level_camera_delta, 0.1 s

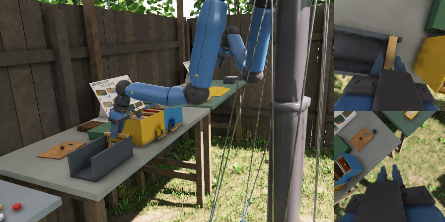R 314 162 1709, -27 85 46, 86 0 51, 19. L -254 396 1163, -28 95 13, 44 0 90, 34. Base. Camera 505, -1 25 97, 100 6 0

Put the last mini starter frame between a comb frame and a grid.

R500500500 L500500500501500501466 B500500500
